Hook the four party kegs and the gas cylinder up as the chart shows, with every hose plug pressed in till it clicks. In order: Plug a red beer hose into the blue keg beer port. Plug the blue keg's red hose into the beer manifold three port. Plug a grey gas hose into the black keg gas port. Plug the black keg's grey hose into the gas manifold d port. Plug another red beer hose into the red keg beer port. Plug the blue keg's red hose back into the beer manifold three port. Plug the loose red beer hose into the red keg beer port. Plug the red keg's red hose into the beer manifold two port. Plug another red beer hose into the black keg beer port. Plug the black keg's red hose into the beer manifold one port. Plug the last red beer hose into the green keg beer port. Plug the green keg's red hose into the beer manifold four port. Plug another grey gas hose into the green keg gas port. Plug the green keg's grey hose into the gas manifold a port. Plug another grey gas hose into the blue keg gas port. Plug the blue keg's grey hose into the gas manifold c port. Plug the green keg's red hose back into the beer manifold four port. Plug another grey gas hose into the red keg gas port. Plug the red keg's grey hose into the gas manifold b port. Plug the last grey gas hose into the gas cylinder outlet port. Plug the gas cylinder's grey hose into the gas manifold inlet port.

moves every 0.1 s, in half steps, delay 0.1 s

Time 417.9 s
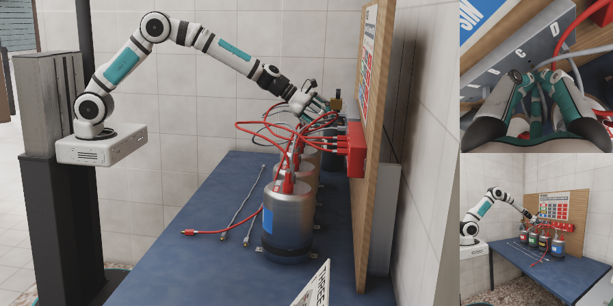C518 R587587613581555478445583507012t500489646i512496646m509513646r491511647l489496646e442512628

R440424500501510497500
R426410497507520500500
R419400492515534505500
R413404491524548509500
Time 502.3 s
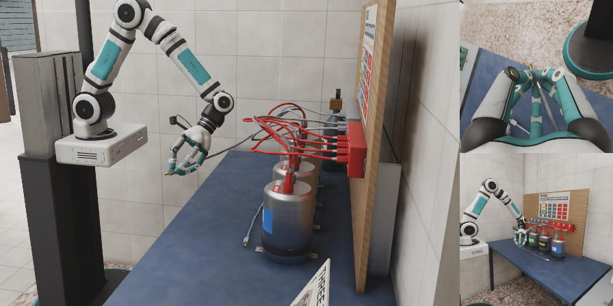C518 R462616575445572458557569544018t500483647i516495647m510514647r490514647l484495647e425501619

hold
hold
Rm499499499
Rt500501500i499500500m498498500r501499500l502501500
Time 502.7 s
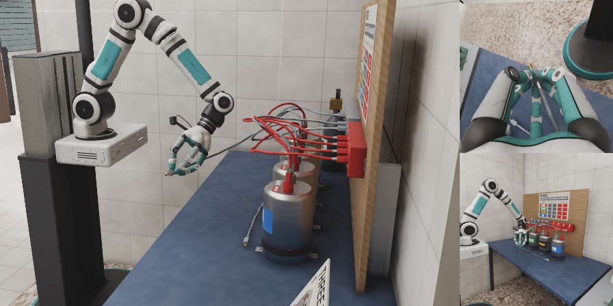C518 R462617575445572458557569544018t500483647i516495647m510514647r490514647l484495647e425501619

Rt500505500i495502500m497496500r503496500l505502500
Rm499500500
Rt500502500i495502500m500500499r500500499l506502499
Rt500503498i496501498m496495497r503496497l505502497
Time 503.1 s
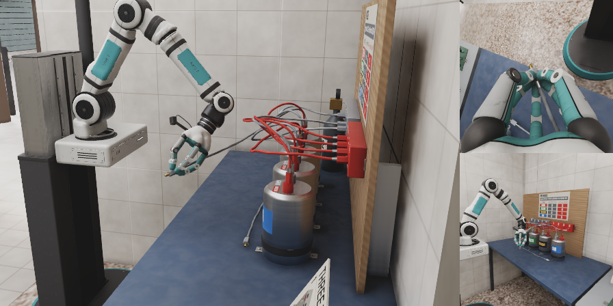C518 R462617575445572458557569544015t500486647i514496647m510513648r491513648l487496648e425501619

Rt500507496i489503493m491488493r508490493l511504493
Rt500512493i483505488m488483489r511484489l517505488
Rt500512493i482506488m488483488r512484488l519506487
Rr512485489
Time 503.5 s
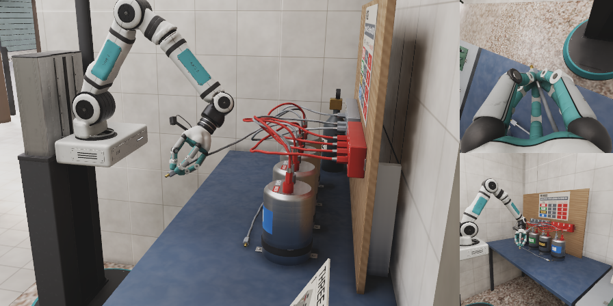C518 R462617575445572458557569544011t500488646i512496647m509512647r491511646l488496647e425501619

hold
hold
Rm488485488
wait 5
R502492503501494497500
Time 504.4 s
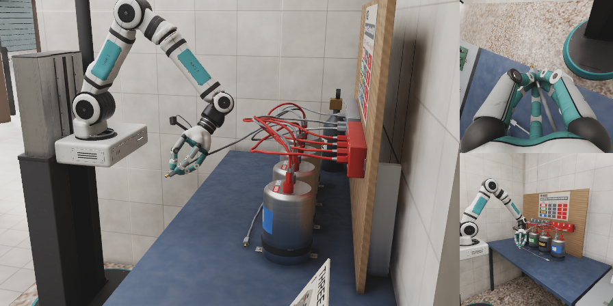C518 R462617575445572458557569544011t500488646i512496646m509511647r491511646l489496647e425501619

R509482511501488495500
R521460527501476490500
R532442544502462483500
R539430554504452479500
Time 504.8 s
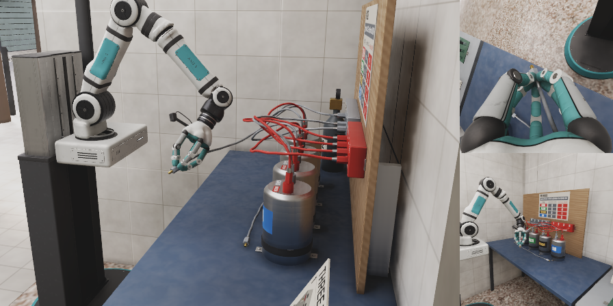C518 R465612578453575453555567550011t500488646i512496646m509511647r491510646l489496647e420498622

R542426556504448479500
R544426555503446477500
R544426555501446478500
R545424557500446479500
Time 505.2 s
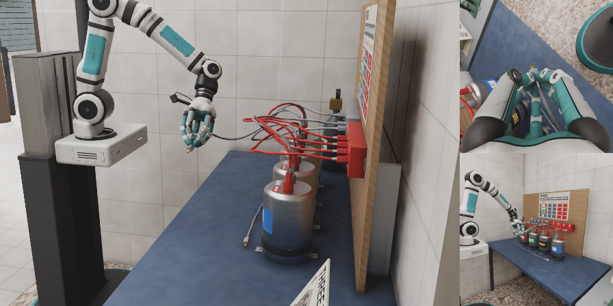C518 R476597590486581443541557571011t500488646i512496646m509511647r491510646l489496647e399491629

R550424557498444480500
R557426557496444481500i484506489m487485488l518506488
R565426559494446482500
R578432558492446486500
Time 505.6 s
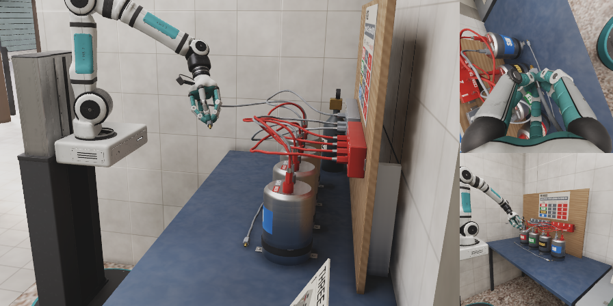C518 R488580603523579443516555582011t500488646i512496646m509511647r491510646l489496647e381490629

R588438555490448487500
R599450551488450491500
R608462546485452495500
R616476539482456497500
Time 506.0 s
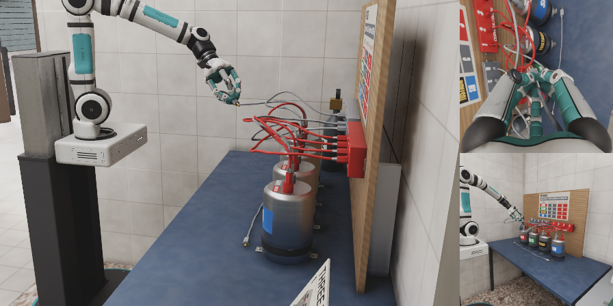C518 R508567616551571452489561578011t500488646i512496646m509511647r491510646l489496647e382490629

R619486532480460498500
R622496526480462498500
R623504520478462499500
R624512518478462499500
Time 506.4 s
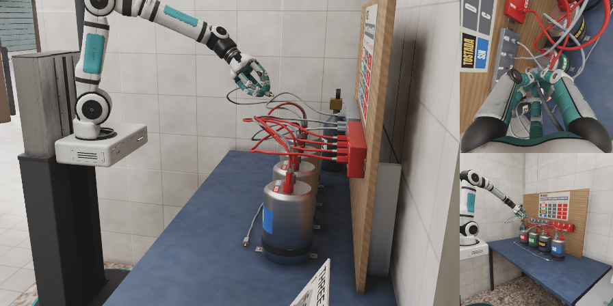C518 R535563625565564460467572561010t500488646i512496646m509511647r491510646l489496647e399491632

R623516516477464497500
R621524513476464495500
R620532511476466498500i484505490r513486488
R612546506477468500500
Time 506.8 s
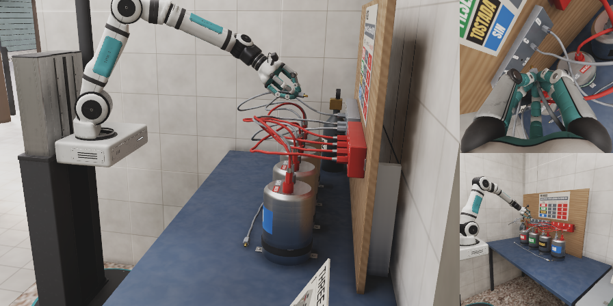C518 R563566630576558469453581536010t500488646i512496646m509511647r491510646l489496647e420497635

R602562500478470499500
R579574493482478501500
R554574489488486503500
R531556489494492501500i483506488m488484488r511485489
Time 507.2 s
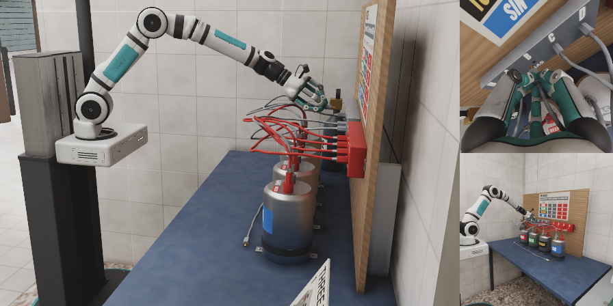C518 R586579631581554477447584512010t500488646i512496646m509511647r492510646l489496647e440509636

R515532489498496501500
R505514493
hold
hold
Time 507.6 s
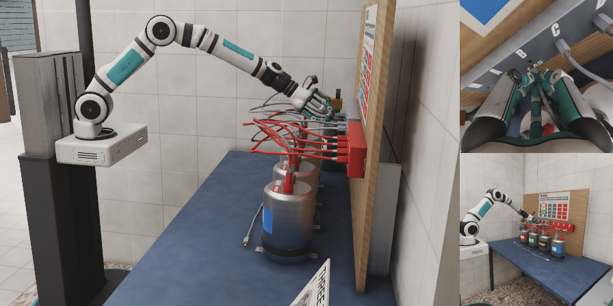C518 R590587630581555479445583507010t500488646i512496646m509511647r491510646l489496647e445514635

hold
hold
hold
hold
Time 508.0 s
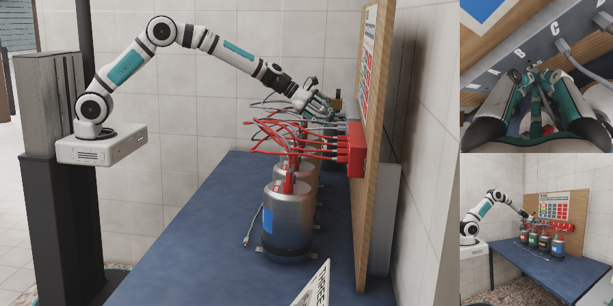C518 R591587630581555479445583507010t500488646i512496646m509511647r491510646l489496647e446515635

R496496498
hold
hold
hold
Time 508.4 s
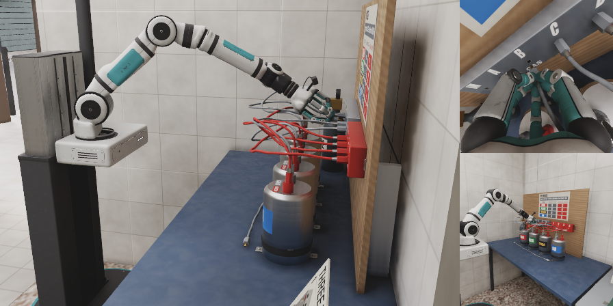C518 R591587630581555478445583507010t500488646i512496646m509511647r491510646l489496647e445514635

R499496498499502498500
R502496499498504497500
R503496501499504494500
R504498500499504494500
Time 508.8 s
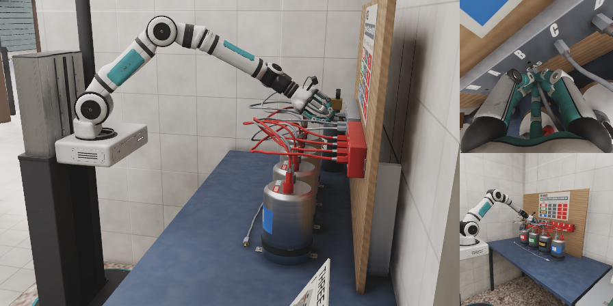C518 R591587630581554477446584507010t500488646i512496646m509511647r491510646l489496647e446515635

R505498497
R509498495501502497500
R510498494
R513498495
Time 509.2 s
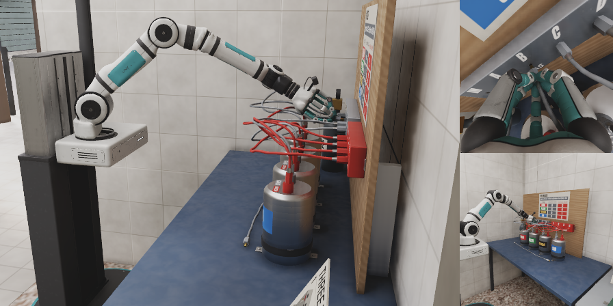C518 R593587630582552475449585508010t500488646i512496646m509511647r491510646l489496647e447516636

R518496494
R521496492
R524498490
R526494489
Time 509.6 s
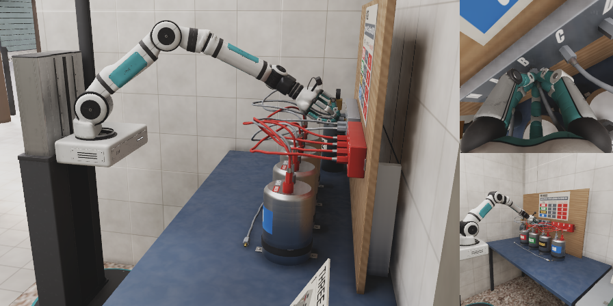C518 R596587629582552475448585508010t500488646i512496646m509511647r492511646l489496646e450519636

R524496490
R517494493
R510496494
R504496495
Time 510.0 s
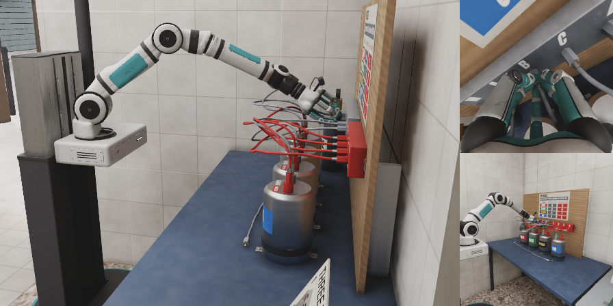C518 R597587629581552475448585508011t500490645i512497646m509513647r492512646l489497646e451521636

R500496496
R496496498
R496494498
hold
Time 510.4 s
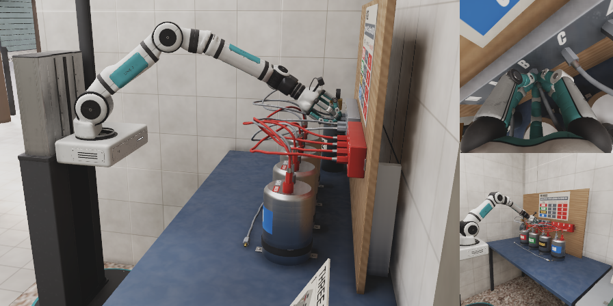C518 R597587629582552475449585508011t500489645i512497646m509512647r491511646l489497646e450519636

hold
Rt500507495i486504491m490486490r510487490l514504490
Rt500495499i500500497m498498496r501499496l500500496
Rt500482501i515495500m508511499r492512500l484495500
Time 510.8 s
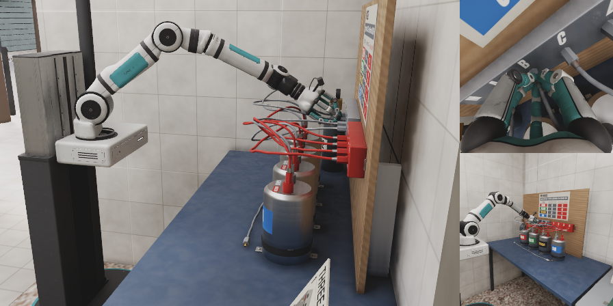C518 R597587629582552475449585508011t500488645i512496646m509512647r491511646l488496646e450519635

Rt500478502i520493501m511516501r489517501l479493501
Rt500481502i520493502m512517501r488518502l479493502
Rt500491500i512496501m507510501r493510501l488496501
R497500499t500497500i505499500r497504500l496499500
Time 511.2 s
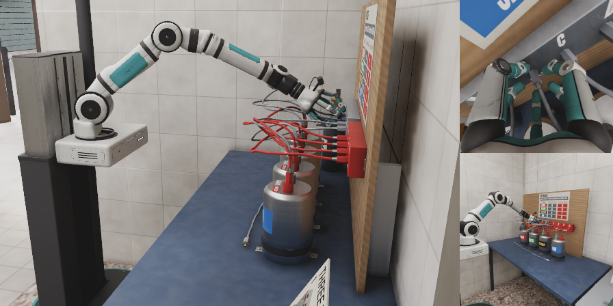C518 R597587629582551475449586508050t500466647i531490646m519526646r481527647l469490646e450519635

hold
Rm499500500r500499500
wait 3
R493490500
R486476504
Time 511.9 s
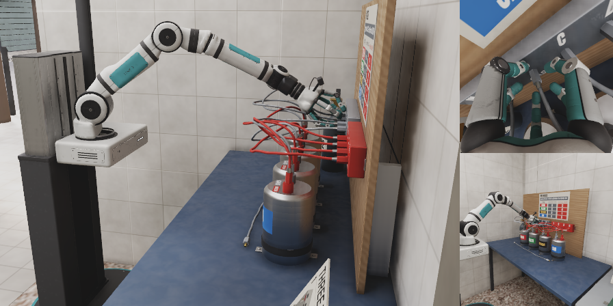C518 R597587629582551475449586508054t500465647i533489646m520528646r479528647l467489646e450519636

R476456507
R465438511
R456426512
R454422513
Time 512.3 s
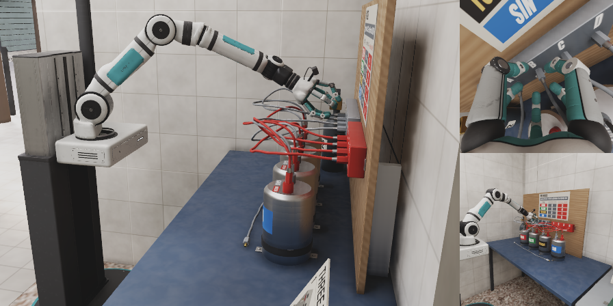C518 R591576631582551475449586508054t500465647i533489646m520528646r479528647l467489646e444514636

R456430512509506499500
R457446509525516495500
R457458509539526491500
R453466511546530492500
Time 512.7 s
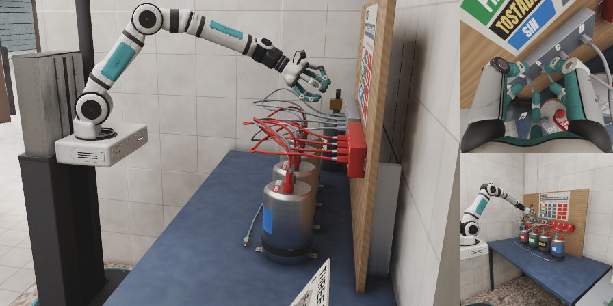C518 R582563634582552475453585523054t500465647i533489646m520528646r479528647l467489646e434505636

R449474511547532493500
R445482514547534493500
R445488516547534493500
R443492517546534496500
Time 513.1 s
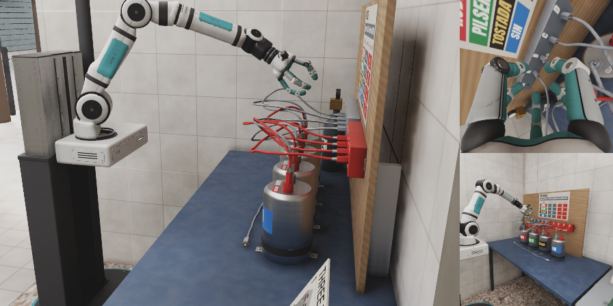C518 R571559637579556474469572562054t500465647i533489646m520528646r479528647l467489646e425500636

R442494516546534496500
R442496516546534496500
R442498516546534496500
R442498516545536497500
